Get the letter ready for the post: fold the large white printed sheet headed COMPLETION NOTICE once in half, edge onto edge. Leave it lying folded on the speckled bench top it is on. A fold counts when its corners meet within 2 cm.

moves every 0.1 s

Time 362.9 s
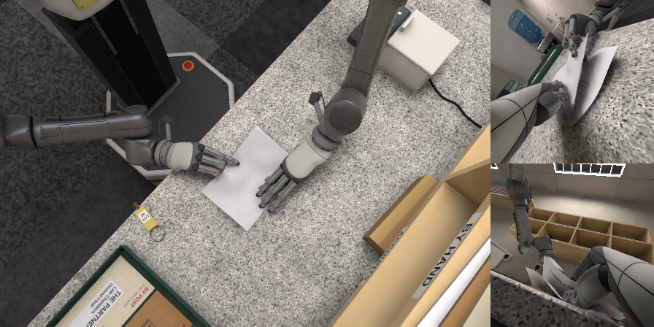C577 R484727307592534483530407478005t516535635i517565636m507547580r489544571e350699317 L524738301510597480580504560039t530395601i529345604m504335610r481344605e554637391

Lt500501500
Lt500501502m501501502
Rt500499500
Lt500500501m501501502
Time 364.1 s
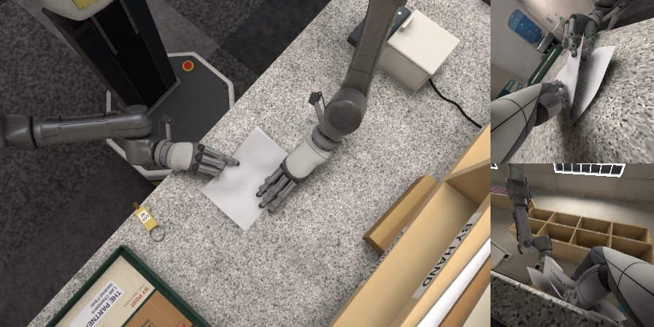C577 R484727307592534483530407478004t516536634i517565636m507547580r489544571e350699317 L524738301510597480580504560039t530396601i529345604m505335611r481344605e554637391

hold
Lt500501501m500499497
Lm500499497
Lm500499496
Rt500497500 Lm500498496
Lm500498494
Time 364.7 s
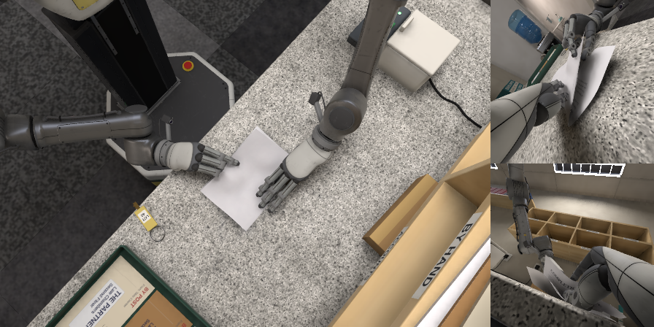C577 R484727307593534483530407478003t516537634i517565636m507547580r489544571e350699317 L524738301510597480580504560040t530395601i529345604m505334609r481344605e554637391

Lt500501501m500500499
Rt499496501 Lm500502504
Lm500502504
hold
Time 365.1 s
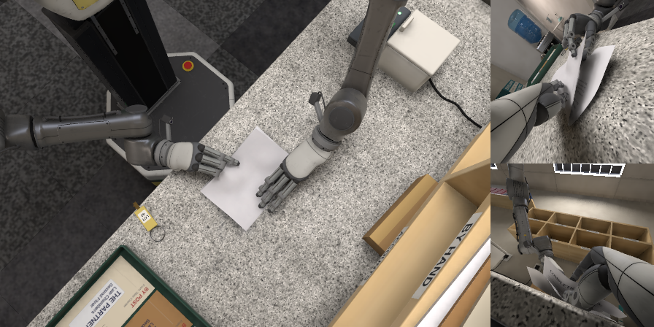C577 R485727307593534483530407478005t516536634i517565636m507547580r489544571e350699317 L524738301510597480580504560040t530396601i529345604m505334609r481344605e554637391

hold
Lm500500501
hold
L500499500
